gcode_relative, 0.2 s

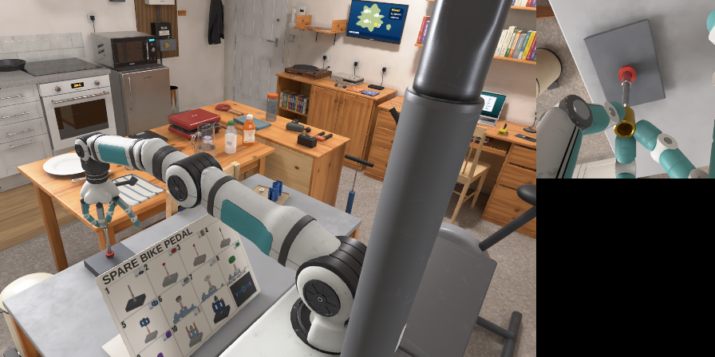R 822 27 1036, 3 0 -100, -34 94 -1, 14, tips 0 -14 147, 93 -31 143, 8 12 147, -9 13 147, -97 -31 142. Base. Camera -115 469 1721, 52 -71 -47, -78 -62 7

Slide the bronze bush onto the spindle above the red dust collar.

G91 G1 X0.6 Y-0.6 Z-22.1 A0.0 B0.0 C0.0 S0.4
